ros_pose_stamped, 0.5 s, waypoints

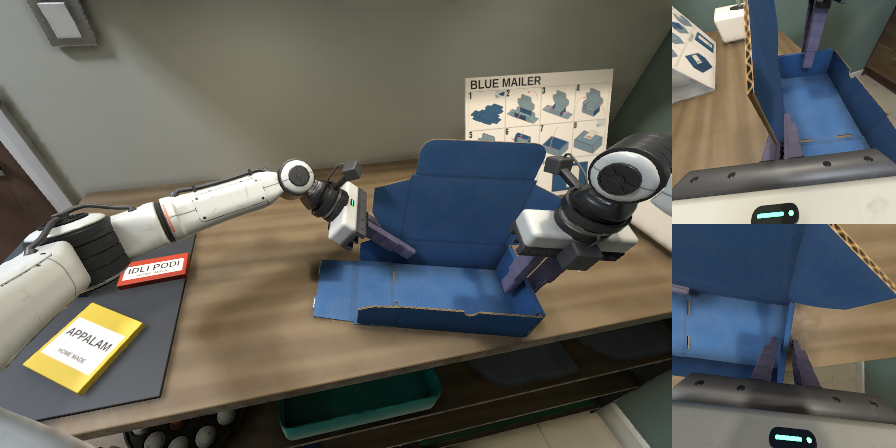R 552 -161 53, 14 5 -99, 26 -96 -1, 26. L 577 37 44, 20 -80 -57, -97 -26 3, 2. Base. Head 20 42. Camera 149 29 476, 70 26 -67, 34 -94 0
right_pose: {position: {x: 0.5517, y: -0.1610, z: 0.0531}, orientation: {x: -0.988, y: -0.132, z: -0.073, w: 0.014}}
right_gripper: {position: 0.0262}
left_pose: {position: {x: 0.5774, y: 0.0375, z: 0.0438}, orientation: {x: 0.707, y: -0.533, z: 0.360, w: 0.294}}
left_gripper: {position: 0.0025}
base: {forward: 0.0000, left: 0.0000, turn_left: 0.000}
head: {pan: 0.351, tilt: 0.732}

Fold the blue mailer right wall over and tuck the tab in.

right_pose: {position: {x: 0.5541, y: -0.1597, z: 0.0411}, orientation: {x: -0.989, y: -0.132, z: -0.073, w: 0.014}}
right_gripper: {position: 0.0002}
left_pose: {position: {x: 0.5774, y: 0.0374, z: 0.0433}, orientation: {x: 0.708, y: -0.533, z: 0.360, w: 0.291}}
left_gripper: {position: 0.0295}
